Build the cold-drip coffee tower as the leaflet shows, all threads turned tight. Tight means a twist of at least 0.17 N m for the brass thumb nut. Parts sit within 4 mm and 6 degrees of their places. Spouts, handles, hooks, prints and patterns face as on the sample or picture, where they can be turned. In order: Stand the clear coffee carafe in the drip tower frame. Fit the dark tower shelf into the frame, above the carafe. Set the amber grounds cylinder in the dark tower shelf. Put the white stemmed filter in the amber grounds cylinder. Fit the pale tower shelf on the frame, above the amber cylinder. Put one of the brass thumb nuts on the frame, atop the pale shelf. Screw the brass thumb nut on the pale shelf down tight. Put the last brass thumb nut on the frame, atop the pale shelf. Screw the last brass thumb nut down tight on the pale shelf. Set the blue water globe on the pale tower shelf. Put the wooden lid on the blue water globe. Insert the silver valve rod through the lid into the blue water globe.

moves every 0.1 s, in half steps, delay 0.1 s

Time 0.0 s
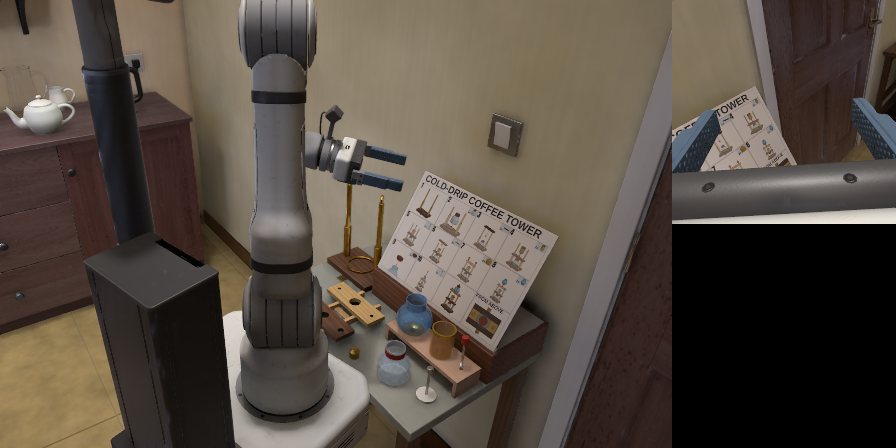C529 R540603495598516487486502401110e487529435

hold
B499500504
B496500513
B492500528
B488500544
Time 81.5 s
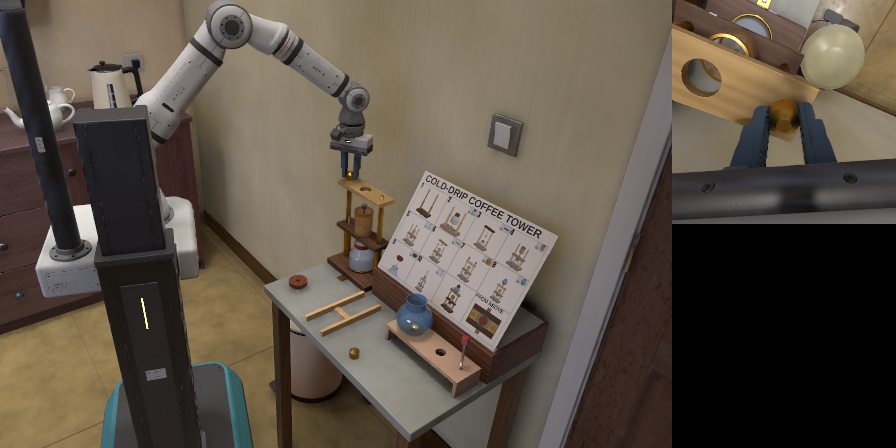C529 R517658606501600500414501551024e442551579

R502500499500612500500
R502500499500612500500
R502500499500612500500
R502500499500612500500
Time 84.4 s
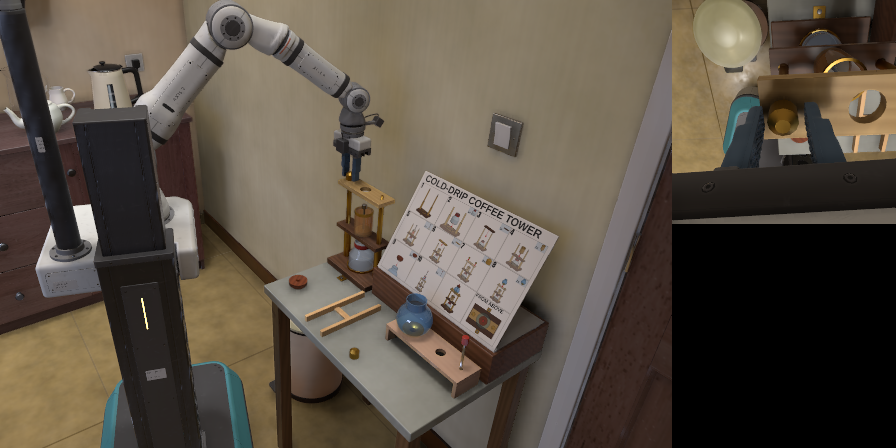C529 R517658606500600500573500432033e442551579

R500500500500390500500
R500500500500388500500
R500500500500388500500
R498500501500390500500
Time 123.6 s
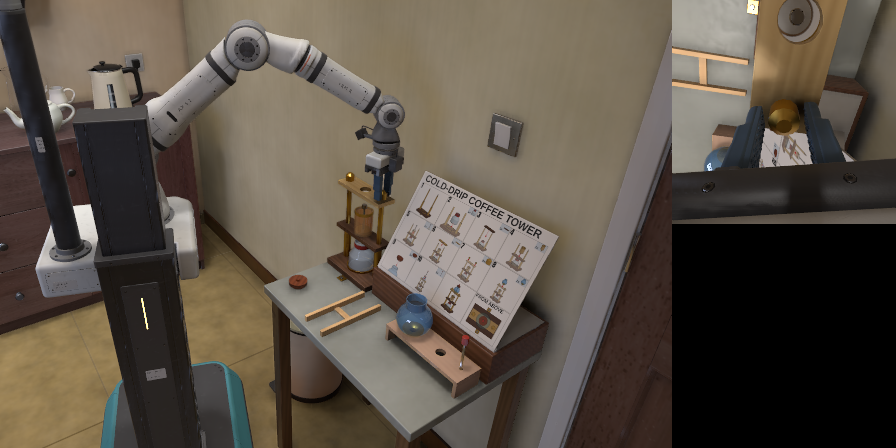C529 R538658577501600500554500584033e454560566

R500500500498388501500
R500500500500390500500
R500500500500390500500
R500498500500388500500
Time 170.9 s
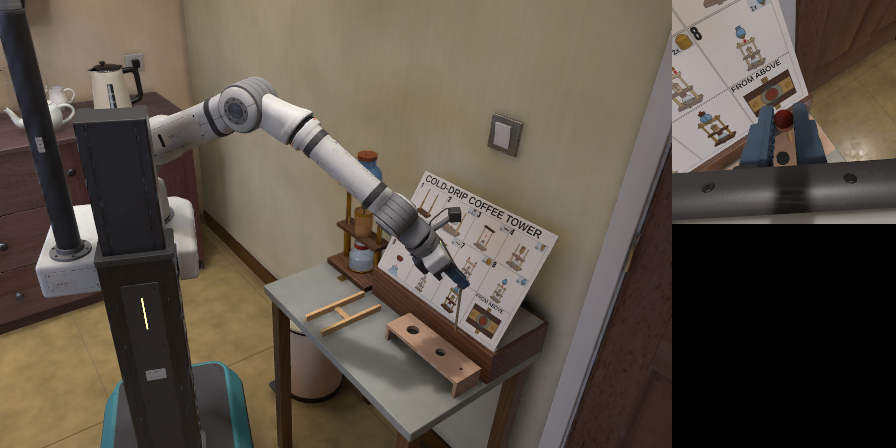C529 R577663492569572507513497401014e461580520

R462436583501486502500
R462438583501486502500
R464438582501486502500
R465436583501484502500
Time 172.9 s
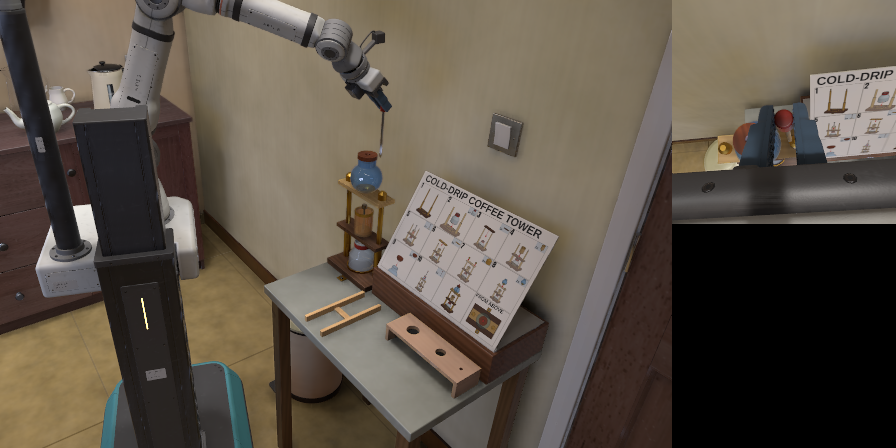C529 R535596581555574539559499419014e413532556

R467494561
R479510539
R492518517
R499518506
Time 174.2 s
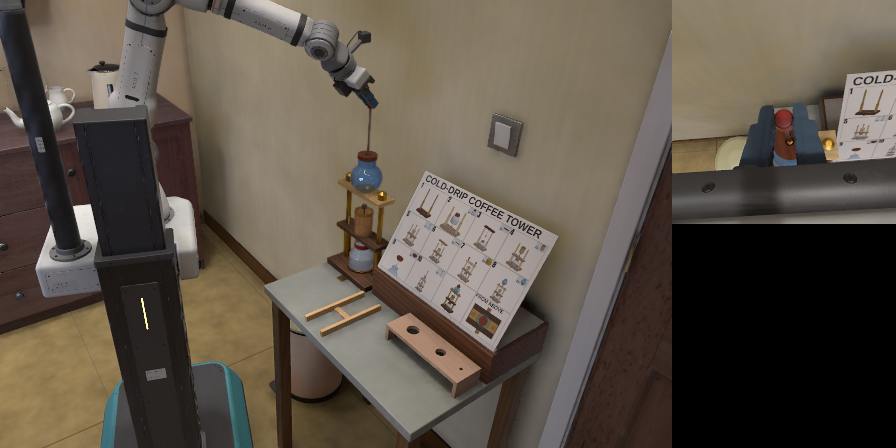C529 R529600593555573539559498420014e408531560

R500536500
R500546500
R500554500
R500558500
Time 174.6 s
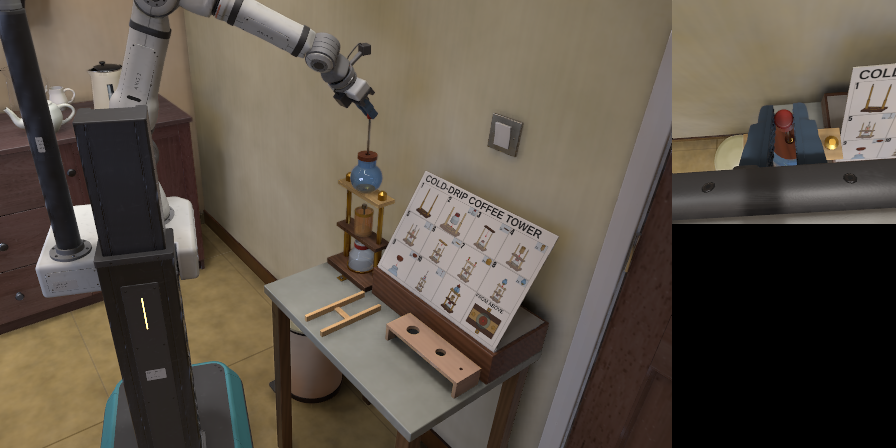C529 R529608593554574540560499420014e410532560

R500556500
R500556500
R499556498
R500550500
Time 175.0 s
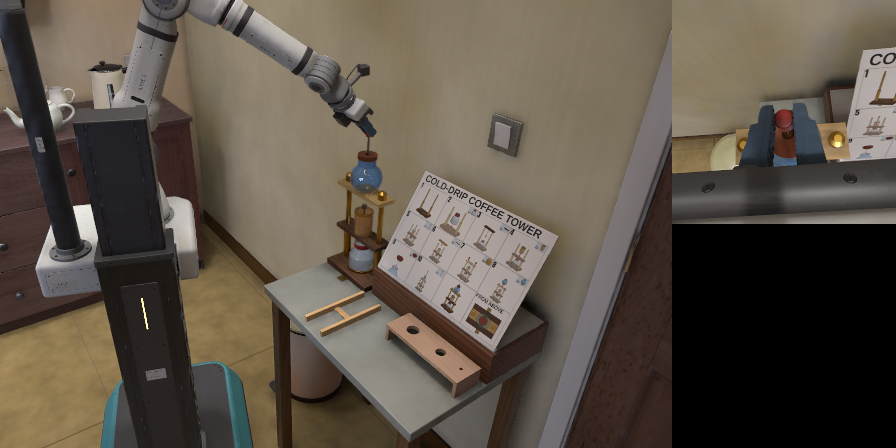C529 R529621593554574540560499420014e415533560

R500544500
R498530501
R498520501
hold
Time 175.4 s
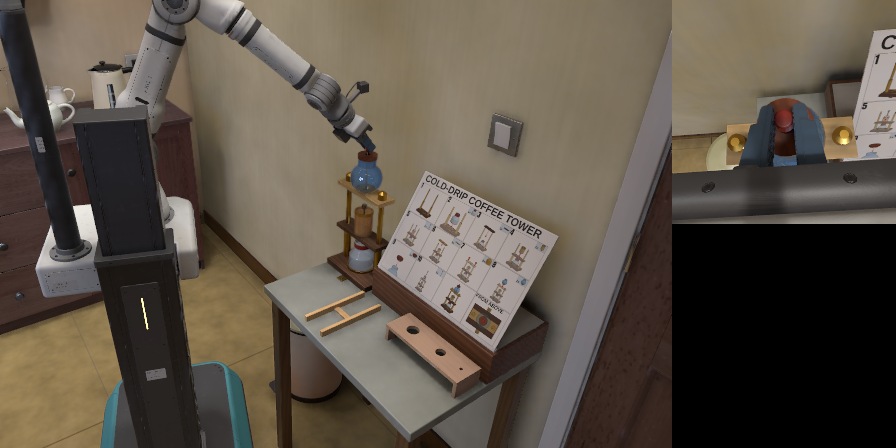C529 R529630593554574540560499420014e420535561

R500502500
hold
hold
R500502500498500501516
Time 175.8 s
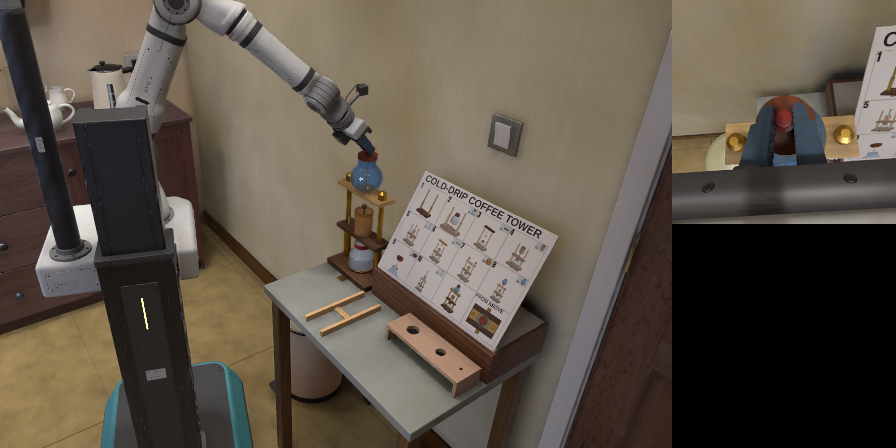C529 R529631593554573541560499420014e420535561

hold
hold
hold
hold
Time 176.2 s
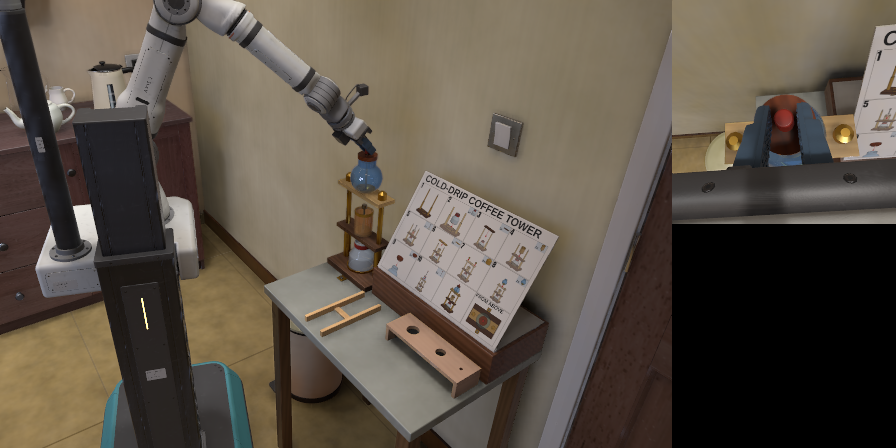C529 R529631593554574540560499420030e420535561

R500498500
hold
hold
R496492498
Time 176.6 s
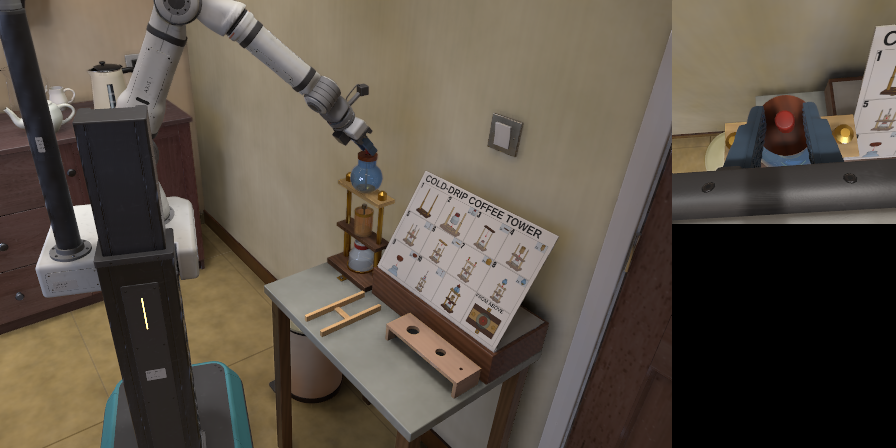C529 R529631593554574540560499420030e420535561

R491482494
R483468487
R475456483
R469442477
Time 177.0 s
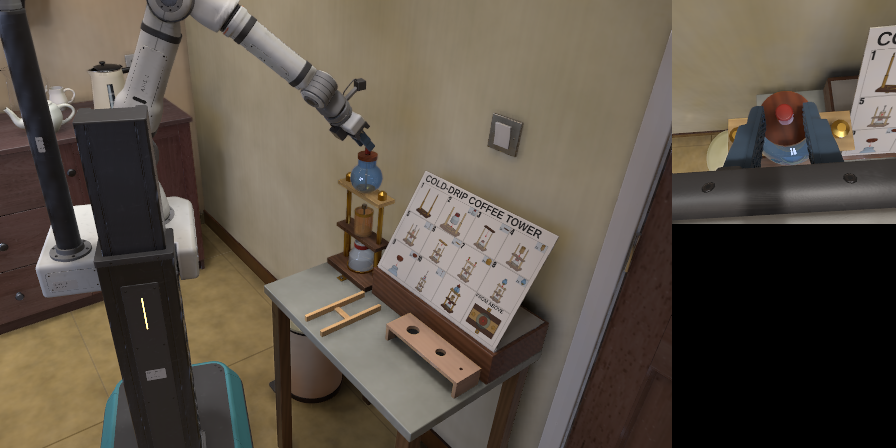C529 R526626591554574540560499420030e417534560

R465438475
R465442475
R470450479
R480464484
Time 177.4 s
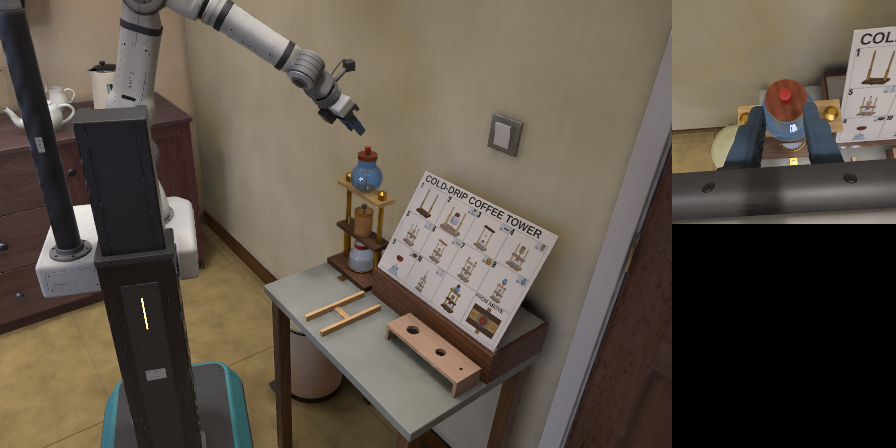C529 R519614586554574540560499420030e405530558

R489478490
R495490496
hold
hold
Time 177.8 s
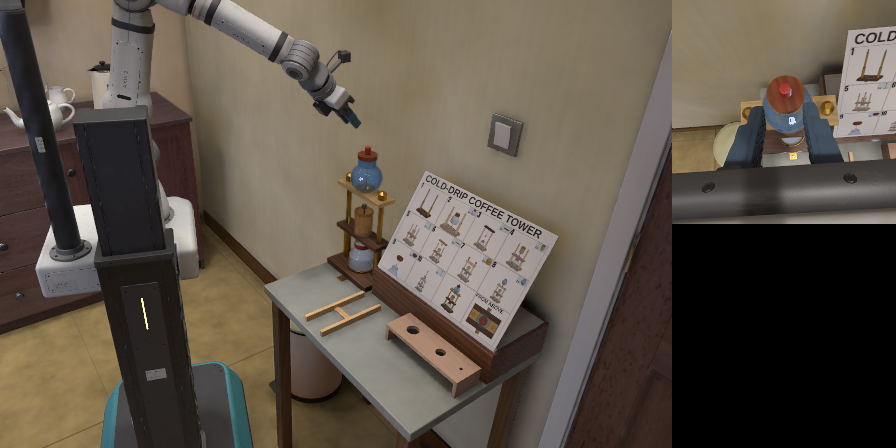C529 R517609584554574540560499420030e399529557

hold
hold
hold
hold
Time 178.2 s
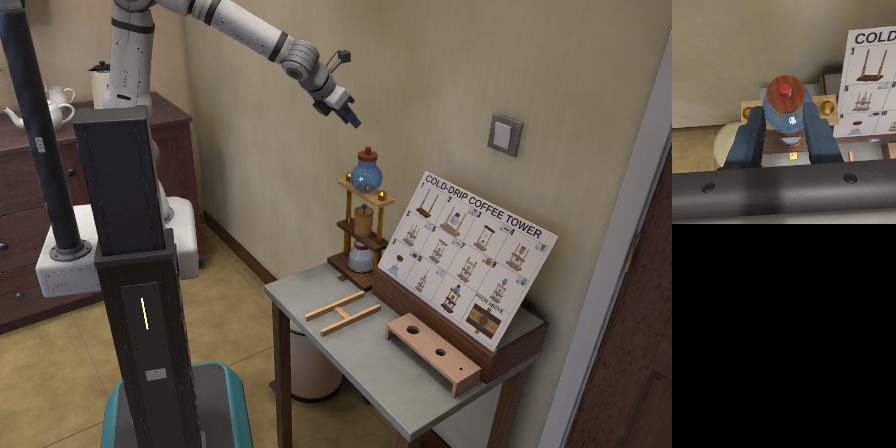C529 R517609584554574540560499420030e399529557

hold
hold
hold
hold
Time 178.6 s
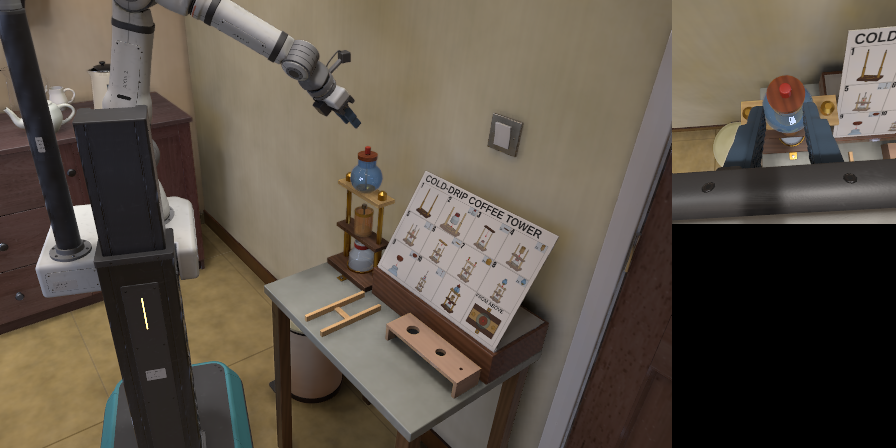C529 R517609584554574540560499420030e399529557

done
